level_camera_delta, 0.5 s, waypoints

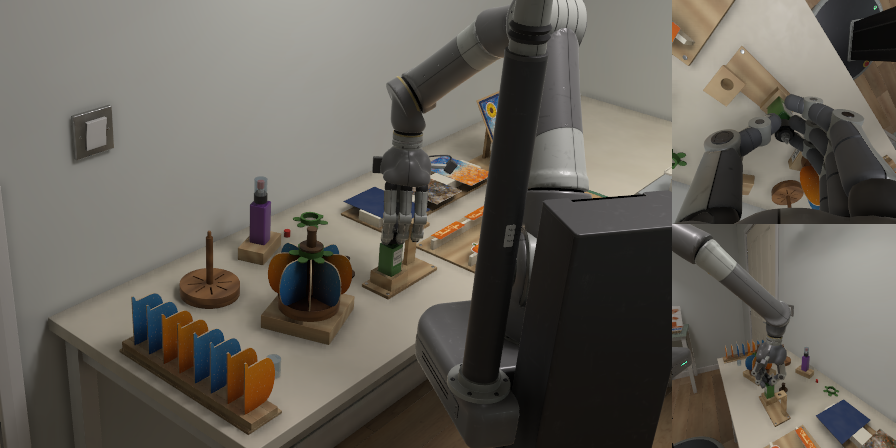R 177 923 1749, 0 99 -14, 4 -14 -99, 9, tips 0 -16 174, 30 9 175, 0 17 177, -30 18 178. Base. Camera 1050, 2 46 89, 100 -5 0

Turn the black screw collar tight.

R499501489500582500491t500513495i500499500m500492497r500489496 B500500500
